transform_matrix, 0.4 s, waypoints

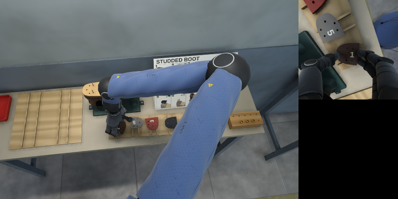R 617 -229 817, 0 0 -100, -86 52 0, 51, tips 0 -37 177, 15 36 178, -15 38 178. Base. Camera 197 -319 1898, 45 -7 -89, -12 -99 2
matrix: -0.515 -0.857 0.004 0.617 -0.857 0.515 0.004 -0.229 -0.006 -0.001 -1.000 0.817; gripper: 0.051; thumb: 0.000 -0.037 0.177; index: 0.015 0.036 0.178; middle: -0.015 0.038 0.178
base: 0.000 0.000 0.000

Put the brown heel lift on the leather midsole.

matrix: -0.514 -0.858 0.004 0.616 -0.858 0.514 0.002 -0.229 -0.004 -0.002 -1.000 0.817; gripper: 0.044; thumb: 0.000 -0.029 0.177
base: 0.000 0.001 0.000
